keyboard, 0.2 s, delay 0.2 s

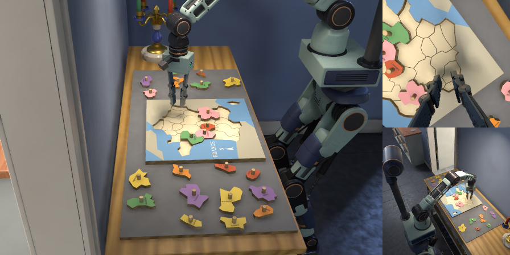R -26 765 1333, 0 100 0, -93 0 36, 24. Base. Camera 1650, 2 55 83, 100 -3 0

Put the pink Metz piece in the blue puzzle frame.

> a30 w42 e13
